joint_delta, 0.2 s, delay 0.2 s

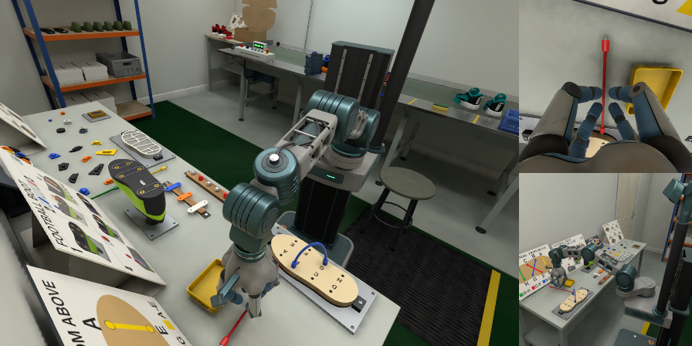R joints -48 48 59 52 1 71 130, 696 113 54, -5 0 -100, -66 -75 4, 22, tips 0 -21 158, 21 0 158, 0 21 158, -20 0 158. Torso joints 577. Base. Camera 982 288 609, -70 -43 -57, -56 82 7

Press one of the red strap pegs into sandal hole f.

R439570432624537518456501t500500500i500500500m500500500r500500500 B500500500
